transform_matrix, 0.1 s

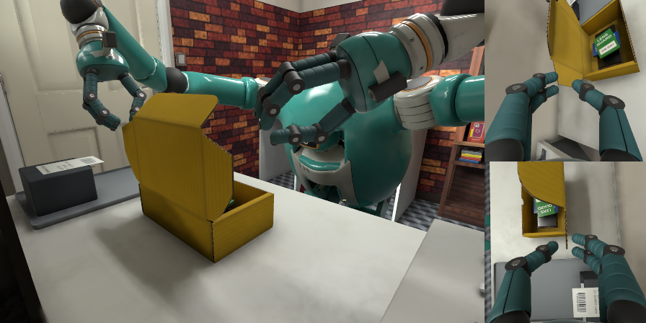R 644 -139 185, 0 49 -87, 100 -1 0, 20, tips 0 -19 145, 12 18 147, -12 18 146. L 595 180 199, 52 -69 -50, -67 3 -74, 20, tips 0 19 146, 12 -19 147, -12 -18 146. Base. Camera 851 371 252, -69 -66 -30, -69 72 -2
right matrix: 0.011 1.000 0.004 0.644 0.871 -0.012 0.491 -0.139 0.491 -0.002 -0.871 0.185; gripper: 0.020; thumb: 0.000 -0.019 0.145; index: 0.012 0.018 0.147; middle: -0.012 0.018 0.146
left matrix: -0.526 -0.672 0.521 0.595 -0.722 0.029 -0.691 0.180 0.450 -0.740 -0.500 0.199; gripper: 0.020; thumb: 0.000 0.019 0.146; index: 0.012 -0.019 0.147; middle: -0.012 -0.018 0.146
base: 0.000 0.000 0.000

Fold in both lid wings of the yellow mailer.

right matrix: 0.012 1.000 0.003 0.645 0.871 -0.012 0.491 -0.140 0.491 -0.003 -0.871 0.185; middle: -0.012 0.018 0.147
left matrix: -0.322 -0.876 0.359 0.615 -0.789 0.039 -0.614 0.177 0.524 -0.481 -0.703 0.201; thumb: 0.000 0.019 0.145
